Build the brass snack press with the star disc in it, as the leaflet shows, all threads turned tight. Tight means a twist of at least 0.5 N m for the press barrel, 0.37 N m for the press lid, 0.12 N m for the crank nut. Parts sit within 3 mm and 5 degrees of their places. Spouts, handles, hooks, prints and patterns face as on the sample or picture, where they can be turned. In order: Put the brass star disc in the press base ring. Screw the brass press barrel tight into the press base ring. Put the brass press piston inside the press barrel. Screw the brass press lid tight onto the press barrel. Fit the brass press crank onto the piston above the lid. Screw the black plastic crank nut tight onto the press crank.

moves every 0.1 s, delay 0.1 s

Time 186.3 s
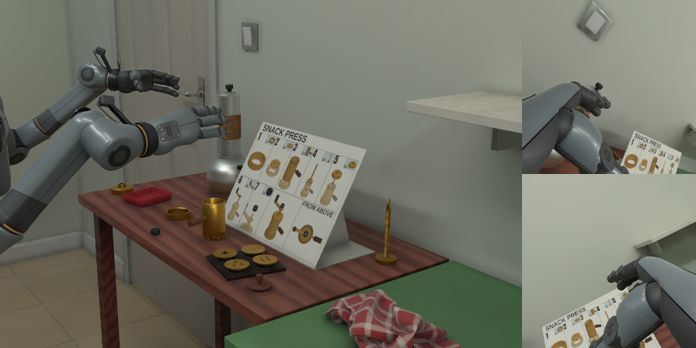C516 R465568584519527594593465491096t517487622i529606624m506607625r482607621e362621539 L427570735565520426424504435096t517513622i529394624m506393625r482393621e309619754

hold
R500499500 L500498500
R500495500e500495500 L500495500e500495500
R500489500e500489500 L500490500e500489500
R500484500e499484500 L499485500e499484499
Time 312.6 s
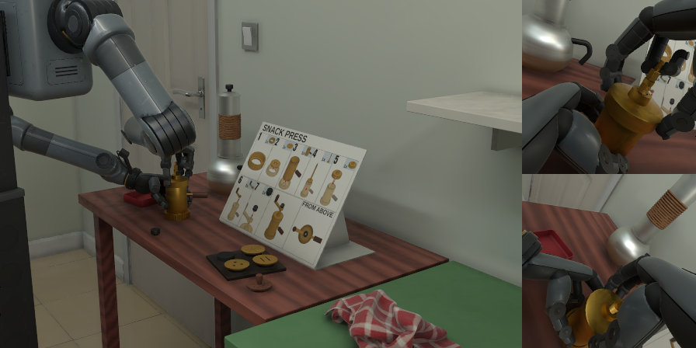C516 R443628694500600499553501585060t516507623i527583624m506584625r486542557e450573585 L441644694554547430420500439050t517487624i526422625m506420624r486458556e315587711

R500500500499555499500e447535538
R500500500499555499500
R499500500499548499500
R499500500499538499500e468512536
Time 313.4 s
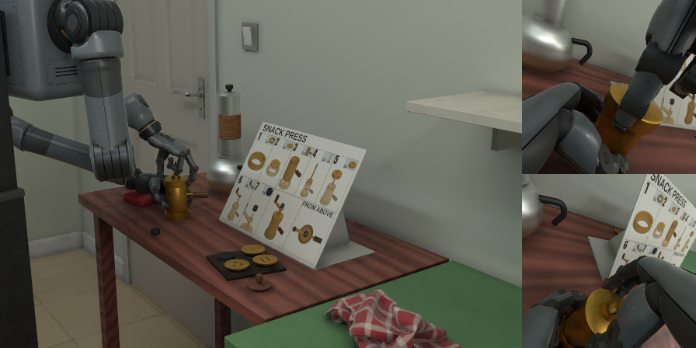C516 R443628694501600499599499483060t517507623i527583624m506583625r486543556e418591609 L442644694554547430421500439050t517487624i526422625m506420624r486458556e315587711

Rt501515500i499493500m500494499
R499499500t500504500i500498500m500498500
Rt500499500i500501500m500501500
R500499500500498500500t500498500i500501500m500501500
R500500500500489500500t500498500i500501500m500501500
R500500500500477500500t500498500i500502500m500502500
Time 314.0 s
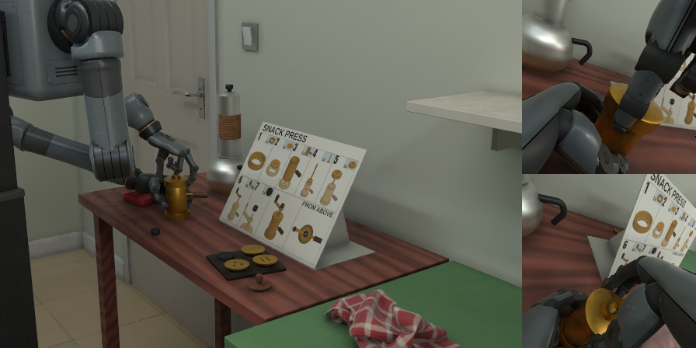C516 R443628694500600499599499484064t517505624i527585625m506585625r486543556e418591609 L442644695554547430421500439050t517487624i526422625m506420624r486458556e315587711

R500499500500464500500t500494500i501507500m500507500r500499502e532489468
R500499500500454500500t500495500i501508500m500508500r500498506
R500500500500449500500t500497500r500497507
R499500500500449500500i500502500r500499506e550468465
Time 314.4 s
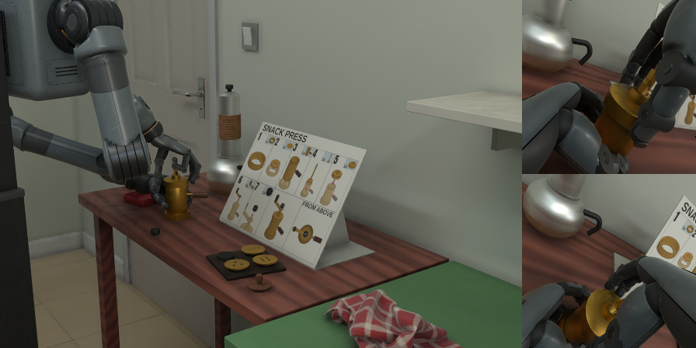C516 R443628694501600498595500532075t517500624i528592625m506592625r487542559e430587597 L442644694554547430421500439050t517487624i526422625m506420624r486458556e315587711

R500499501501449500500r500500504 Lt504457487
R500500501500449501500r500500503
R500500500500449501500
R499499500500449501500
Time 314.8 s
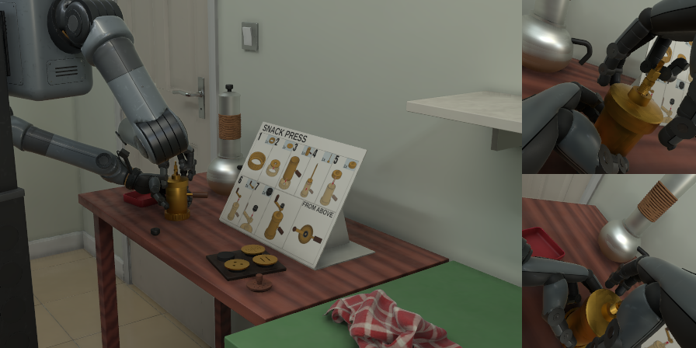C516 R443628694502600498547501588078t517499624i528594625m506594625r487540566e451572586 L442644694554547430421500439050t517487624i526422625m506420624r486458556e315587711

R499499500500449501500e554444515
R500500500500450501500
R503499500500454501500
R503498501500459501500
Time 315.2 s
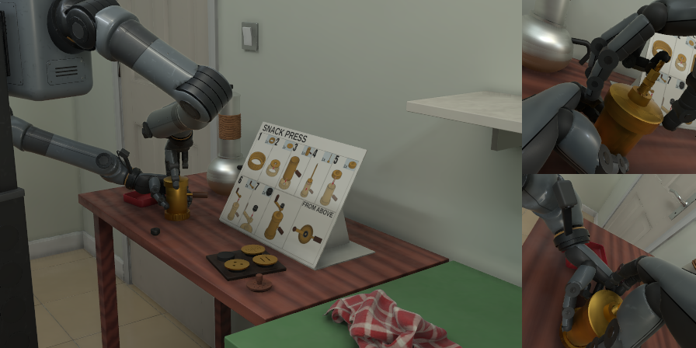C516 R443628694502600499474502596078t517499624i528594625m506594625r487540566e473550591 L442644694554547430421500439050t517487624i526422625m506420624r486458556e315587711

R502499501500461501500e523464540
R501500500500460500500
R500499500499459500500
R499498501499455501500
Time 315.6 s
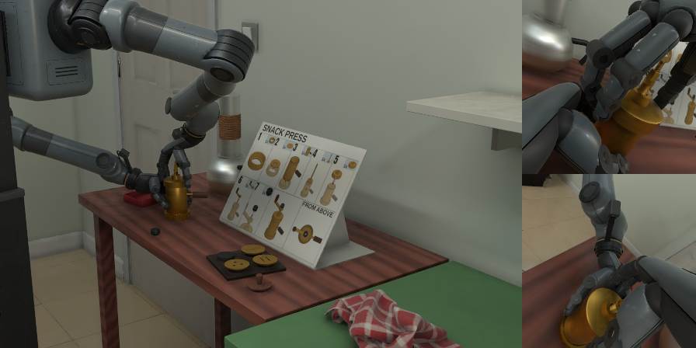C516 R444628695502600500424501565078t517499624i528594625m506594625r487540566e483535607 L442644694554547430421500439050t517487624i526422625m506420624r486458556e315587711

R498498501499450501500
R498498501499448501500
R499499500499448500500
R500499501499449500500
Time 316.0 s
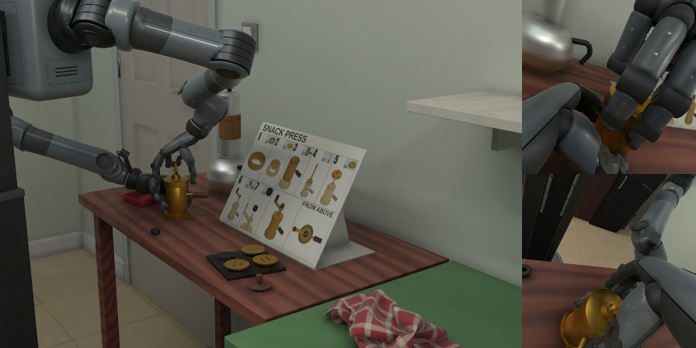C516 R444627695501600501400501501078t517499624i528594625m506594625r487540566e484537622 L442644694554547430421500439050t517487624i526422625m506420624r486458556e315587711

R500499500499449500500e491504544
R500499500499448499500
R500499500499448499500
R500500501499448499500
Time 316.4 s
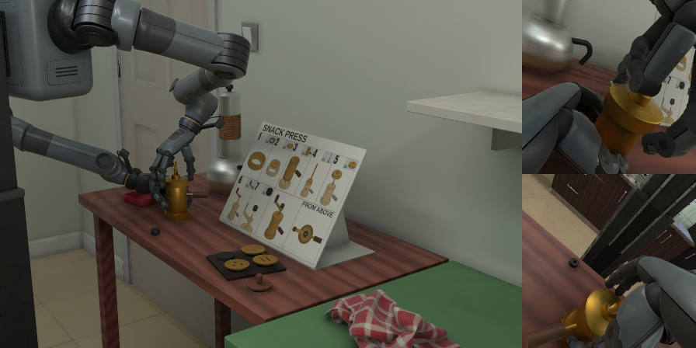C516 R443627695500600501426501432078t517499624i528594625m506594625r487540566e480539639 L442644694554547430421500439050t517487624i526422625m506420624r486458556e314587711

R500500501499448499500e489496529
R500499501500449499500
R500499501500449499500
R500499500500449499500e494489518
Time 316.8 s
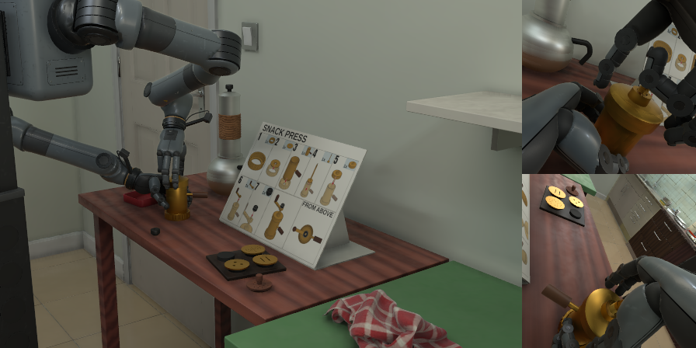C516 R443627695500600501493501400078t517499624i528594625m506594625r487540566e476538651 L442644695554547430421500439050t517487624i526422625m506420624r486458556e315587711

R500500500499450499500
R500500500500458499500
R499500500500468500500
R500499500500482500500
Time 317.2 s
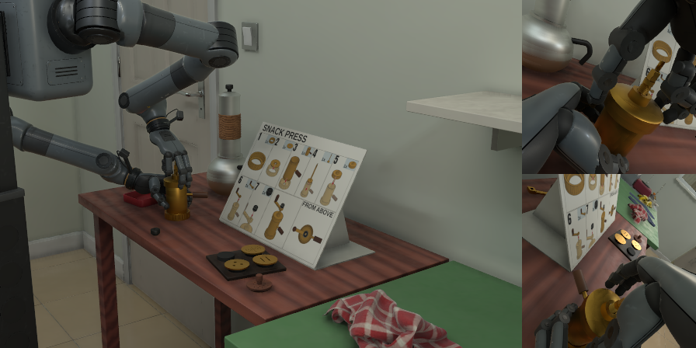C516 R444627695501600500560500420078t517499624i528594625m506594625r487540566e474534657 L442644695554547430421500439050t517487624i526422625m506420624r486458556e315587711

hold
R500500500500499500500
hold
hold
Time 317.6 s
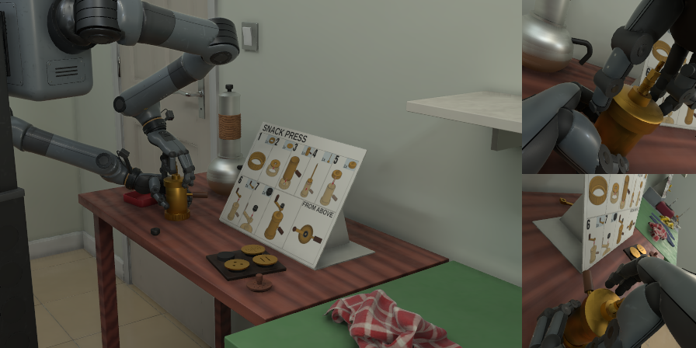C516 R444626695501600500573500431078t517499624i528594625m506594625r487540566e474532657 L442644694554547430421500439050t517487624i526422625m506420624r486458556e315587711

Rt500502500i500498500m500498500
Rt500505500i500495500m500495500
Rt500505500
Rt500505500i500495500m500495500
Rt500505500i500495500m500495500
Rt500505500i500495500m500495500
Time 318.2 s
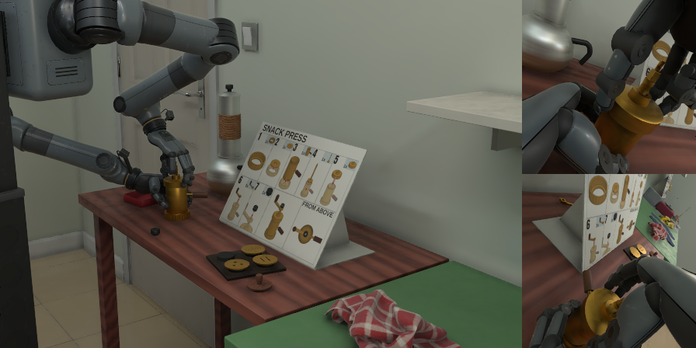C516 R444626695501600500572500431068t517504624i527588625m506589625r487540566e474532657 L442644694554547430421500439050t517487624i526422625m506420624r486458556e315587711

Rt500499500i500495500m500495500
Rt500499500i500500501m500499500
Rt500507500i500497500m500498499
Rt501516500i500494500m500495499r500500497
Rt501521498i499490499m500492498
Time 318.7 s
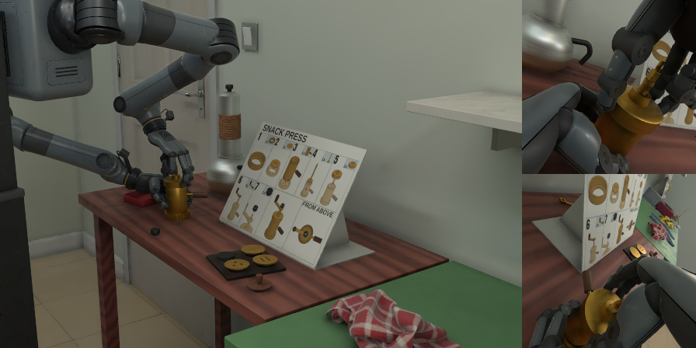C516 R444627695501600500572500431062t517507624i527585625m506585624r487540566e474532657 L442644694554547430421500439050t517487624i526422625m506420624r486458556e314587711

Rt501519499m500491499r500500497
Rt501519498i499490499r500500497
Rr500500497
R500500500500502500500r500500497
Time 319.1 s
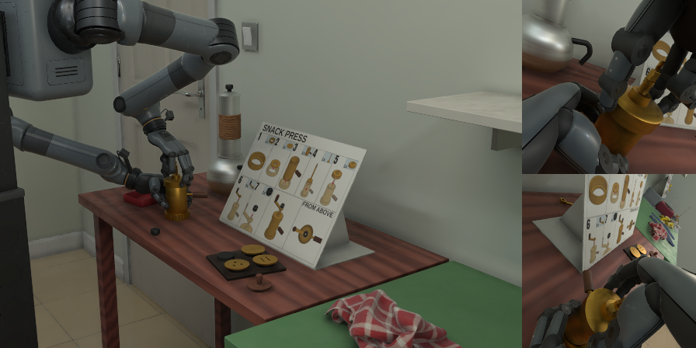C516 R444627695501600500572500431060t517508624i527585625m506584624r487540562e474532657 L442644694554547430421500439050t517487624i526422625m506420624r486458556e315587711

R500500500500511500500
R500501500500522500500r500501497
R500501500500535500500
R499501499500545500500
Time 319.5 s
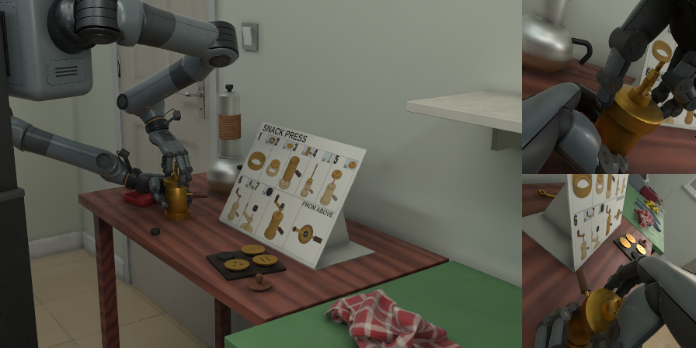C516 R444627695501600500555500416060t516508623i527585625m506584624r487541558e474534657 L442644694554547430421500439050t517487624i526422625m506420624r486458556e315587711

R499501499500550500500t503519499r500501499
R499501500500551500500
R499501500500551501500e508505480
R499501500500551501500
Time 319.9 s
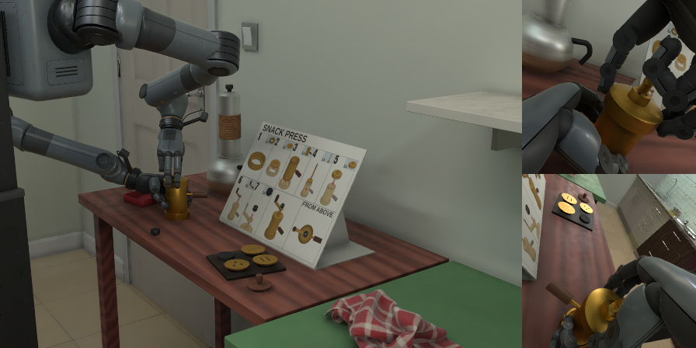C516 R443627695501600500475500403060t517508624i527585625m506584624r487542557e477539649 L442644694554547430421500439050t517487624i526422625m506420624r486458556e314587711

R499501500500551500500
R500501500500551500500e511500468
R500501500501550500500
R499501500501550500500
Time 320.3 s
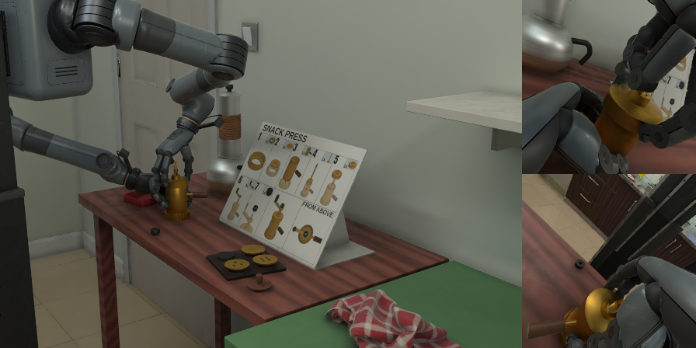C516 R443627695501600500421501439060t517508624i527585624m506584624r487542557e480540640 L441644694554547430421500439050t517487624i526422625m506420624r486458556e315587711

R499501500501551500500
R500501500501551501500e507492458
R500501500501551501500
R500501500500550500500
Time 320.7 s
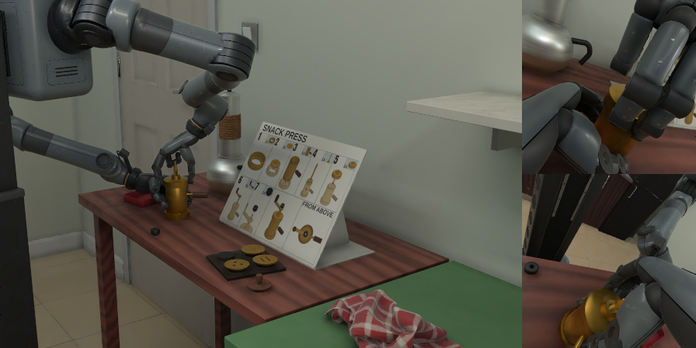C516 R444627695501600500400501510060t517508624i527585624m506584624r487542557e484538623 L441644694554547430421500439050t517487624i526422625m506420624r486458556e315587711

R500501500500547500500
R500501500501543500500e494504464
R500501500501540500500
R499501500501539500500
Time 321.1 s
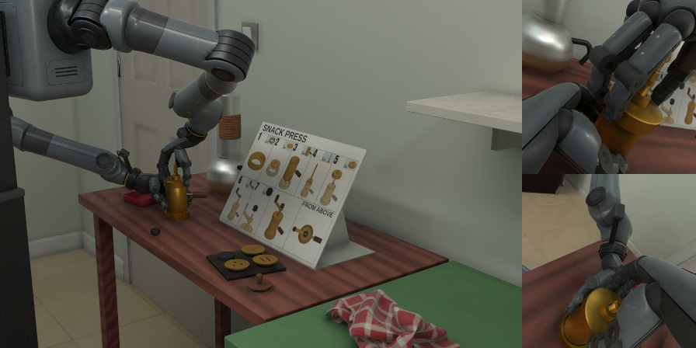C516 R444627695501600499429501570060t517508624i527585624m506584624r487542557e483536607 L441644694554547430421500439050t517487624i526422625m506420624r486458556e315587711

R499501500501539499500e476535462
R498501501501543499500
R499501501501547499500
R500501500501551499500
